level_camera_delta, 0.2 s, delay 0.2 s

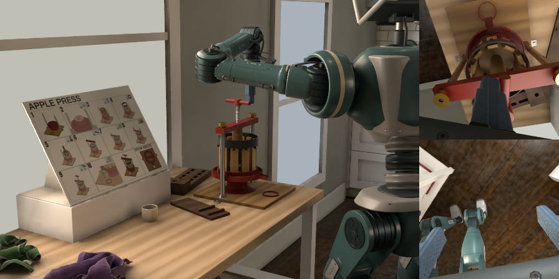R 682 326 2001, -1 100 0, 94 1 33, 110. L 134 279 1892, 1 100 1, -84 1 -55, 0. Base. Camera 601, 0 21 98, 100 0 0

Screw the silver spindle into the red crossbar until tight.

R500500500 L496500493500500500501 B500500500
